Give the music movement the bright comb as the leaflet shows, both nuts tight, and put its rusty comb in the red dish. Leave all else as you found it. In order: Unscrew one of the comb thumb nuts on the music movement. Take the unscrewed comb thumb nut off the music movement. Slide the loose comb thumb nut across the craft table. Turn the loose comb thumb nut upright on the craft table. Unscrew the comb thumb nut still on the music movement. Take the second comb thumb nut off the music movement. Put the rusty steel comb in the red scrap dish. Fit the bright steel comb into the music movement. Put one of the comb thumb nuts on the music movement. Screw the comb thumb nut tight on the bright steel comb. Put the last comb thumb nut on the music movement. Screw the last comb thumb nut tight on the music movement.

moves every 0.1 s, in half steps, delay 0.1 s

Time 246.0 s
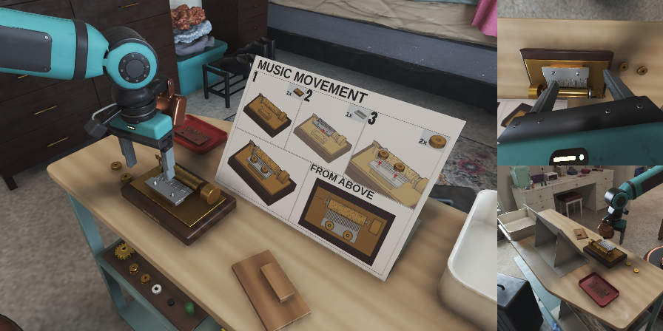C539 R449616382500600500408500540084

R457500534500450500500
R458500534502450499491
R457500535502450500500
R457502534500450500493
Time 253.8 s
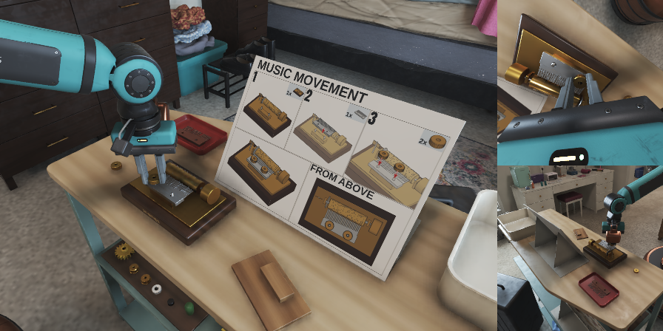C539 R451623381500600500400500504024

R500500500502656500500
R500500500502656499500
R500500500502656499500
R501500499500654500500
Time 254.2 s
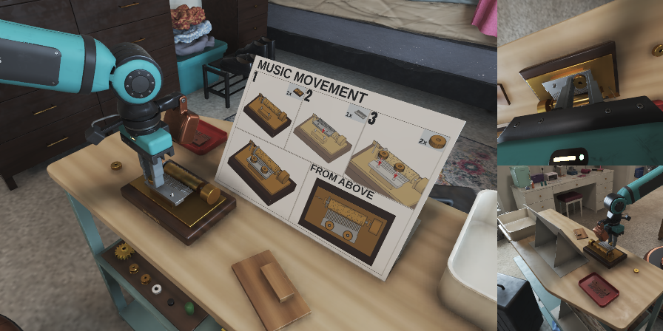C539 R451623381500600500436500576024

R501500498500654500500
R503500499500654500500
R502500498498656500500
R502500498498656500500
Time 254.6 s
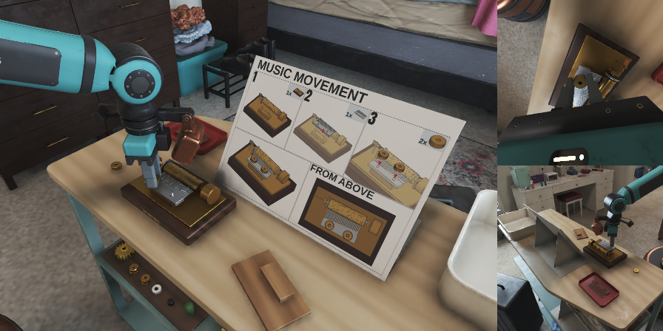C539 R451623381499600501513499599024

R501500498498656499500
R501500497497654499500
R502500499497654500500
R501500498500654500500
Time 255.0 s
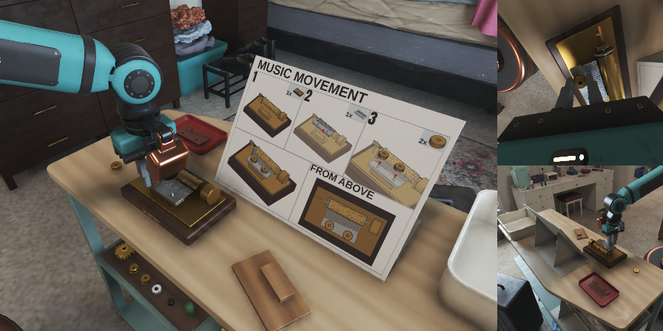C539 R451623381500600501582500557024

R501500498500656500500
R501500498500656500500
R500500496500656502500
R500500498500646502500
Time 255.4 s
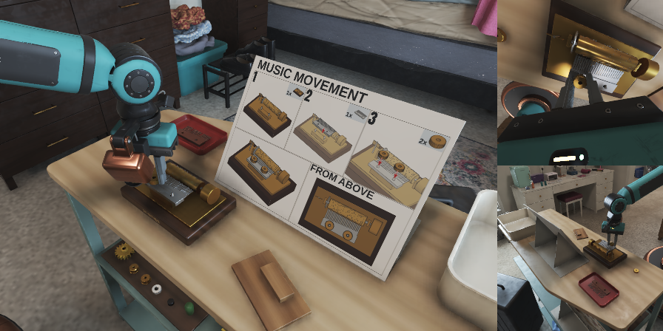C539 R451623381501600500597500477024

R499500498501608502500
R501500497500564500500
hold
R500500497
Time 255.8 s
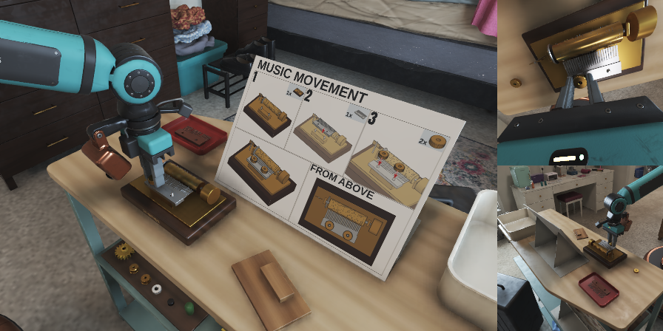C539 R451623381500600500570500429024

hold
hold
R500500497500454500510
R500500497500406500500
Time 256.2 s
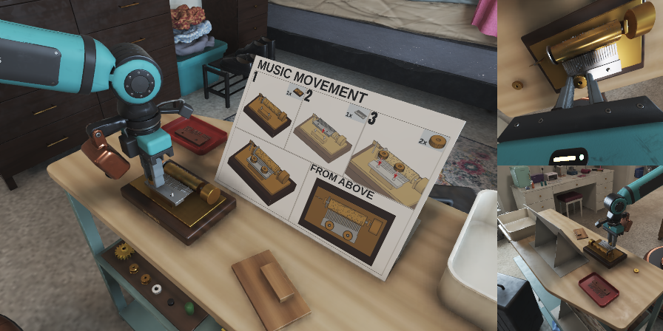C539 R451623381500600500569500427024

R500500497500368500500
R499500498500352500500
R499500498500348500500
R500500498500346500500
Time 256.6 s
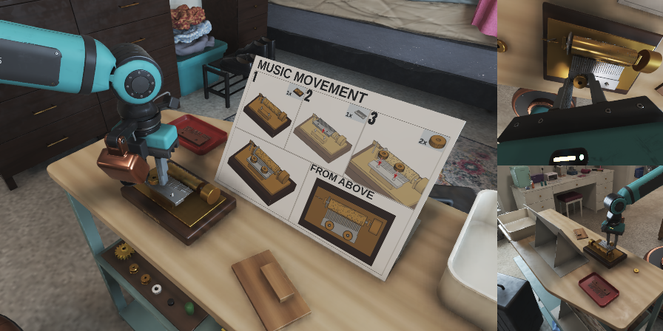C539 R452623381500600500600500496034

R498496498500346498500
R498496500500346498500
R498496499501346498500
R498496499501346498500
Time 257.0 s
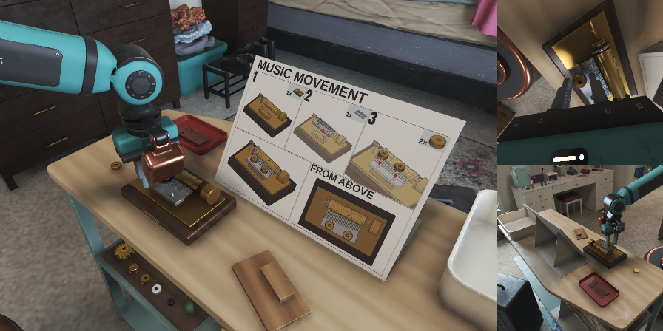C539 R452623381500600500577500564034

R499498499500346500500
R497496499500346500500
R497498499499346498500
R498498500502346498500
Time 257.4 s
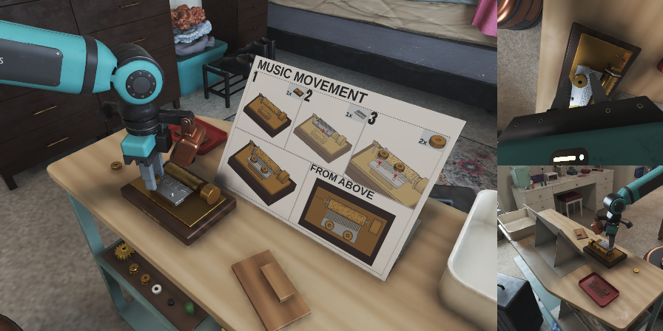C539 R452623381500600500504500600034

R498498500502346498500
R498496499500346500500
R498496499500346500500
R498496499500346500500
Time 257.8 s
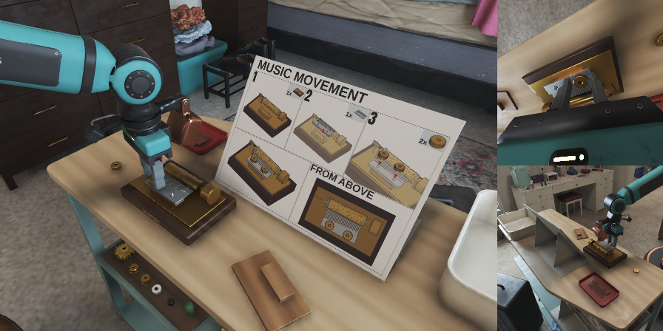C539 R451623381500600500429500570034

R499498498500346500500
R497498499500346500500
R498498501500346500500
R498498500500346500500
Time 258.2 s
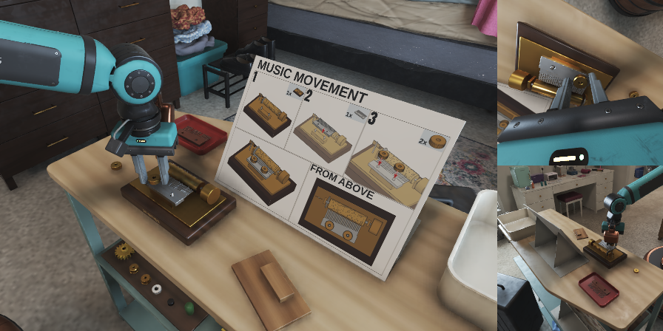C539 R451623381500600500400500494034

R498498500500346500500
R498498499500346500500
R498496499500346500500
R499496499500346500500
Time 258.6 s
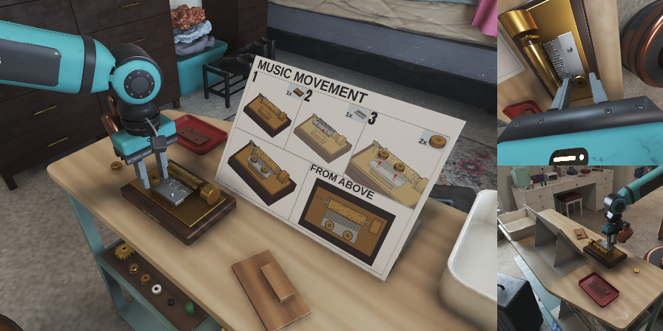C539 R451623381500600500438500422034

R499496498500348500500
R500498500500354500500
R498498500500394500500
R498498500500438500500
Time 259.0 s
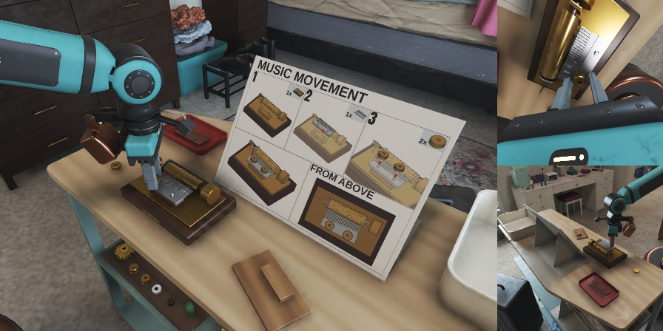C539 R451623381500600501514501401034

hold
hold
hold
R498498499500500500466
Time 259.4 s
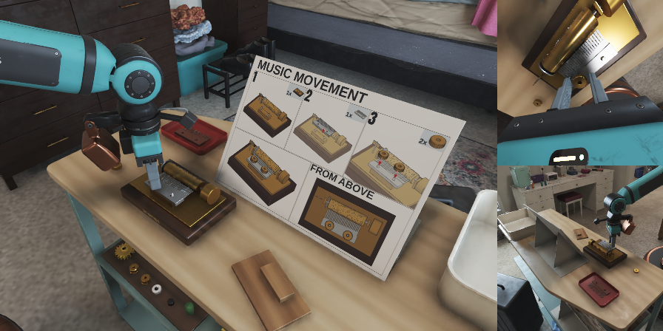C539 R451623381500600501531501405034

hold
hold
hold
R498498499498508499500
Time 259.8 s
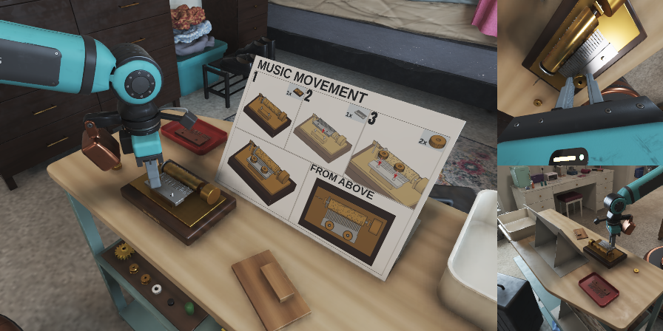C539 R451623381500600501531501405024

R498498499498546499500
R498498499500590500500
R498498499500628500500
R498498498500644500500
